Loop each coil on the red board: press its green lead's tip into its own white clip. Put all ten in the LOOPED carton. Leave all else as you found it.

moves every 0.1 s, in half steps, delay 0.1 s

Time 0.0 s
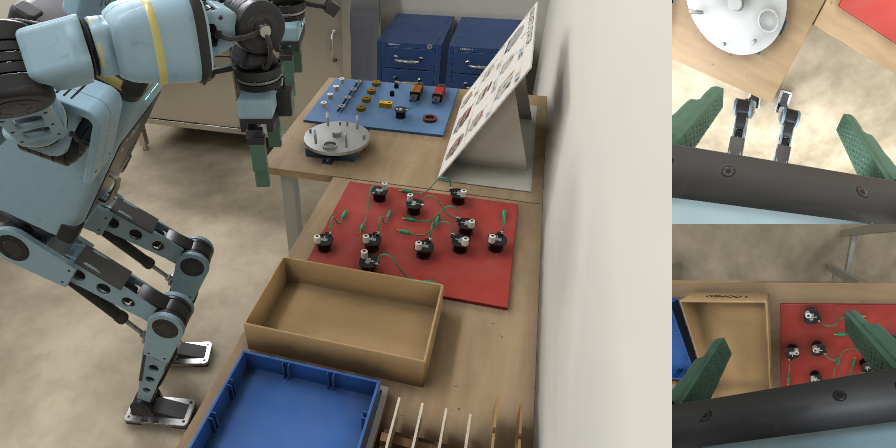C537 R471615444500600500506500600110e400562413 L474618529500600500493500400110e457575603

hold
R500496500 L500496500
R500486500e497484502 L500486500e509508498
R500472500e495468504 L497472500e510506497
R500460500e494458505 L498462501e506492495
R498452501500500500500e495456506 L500452500e502482493
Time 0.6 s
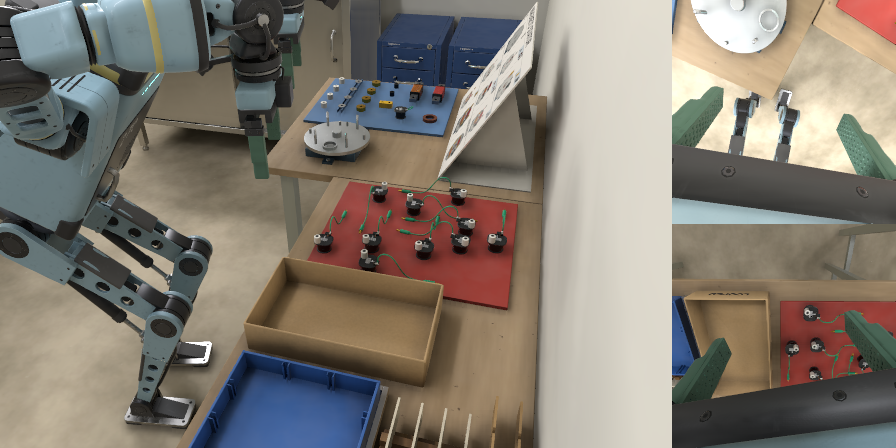C537 R471609444500600500506500600110e399556414 L474612529500600500492500400110e459575603

R498446501e493454508 L500446500e501478492
R500450500e495456506 L500452500500500497500e500474493
R500458500499500498500e495458504 L500458500e499472496
R500460500e495458504 L500460500500500500500e496470495
R500462500e498460504 L500462500e498470497
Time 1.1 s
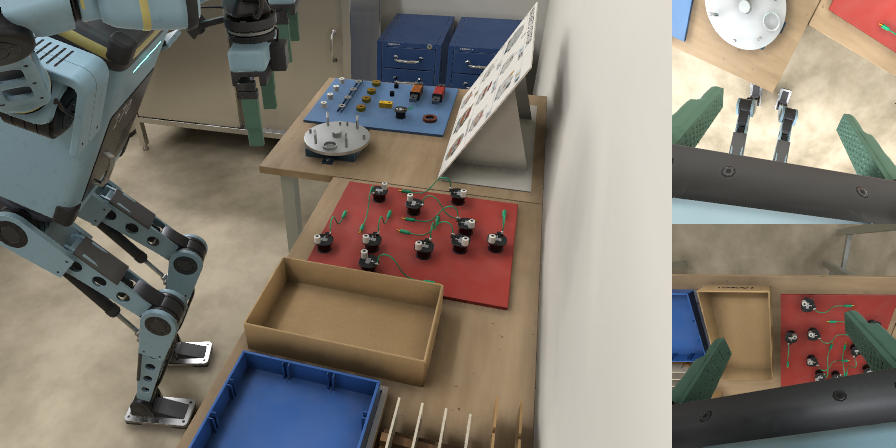C537 R470594444501600500506500600110e398544415 L474597529501600500493500400110e458567601

R500462500e498458504 L500462500e496470495
R500458500e496456505 L500460500e496466495
R500458500e496456505 L500460500e495466496
R500458500e496456505 L500458500e495466496
R500460500e496456505 L500458500e495466496
